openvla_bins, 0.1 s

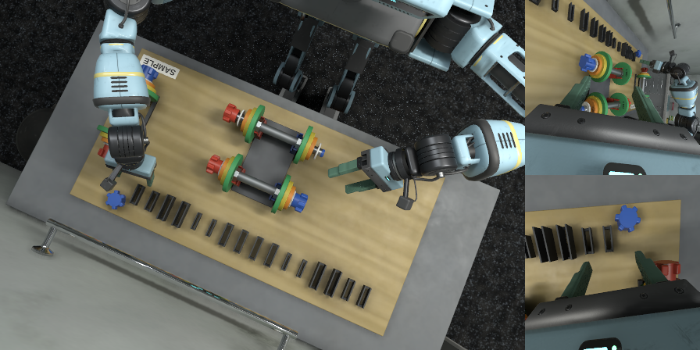R -340 5 1064, -21 38 90, -95 -30 -9, 74. L 184 13 921, -79 25 56, -61 -46 -65, 72. Base. Camera 1160, -1 -12 -99

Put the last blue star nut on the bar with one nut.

114 138 132 116 134 146 172 128 128 128 128 128 128 166 128 128 128
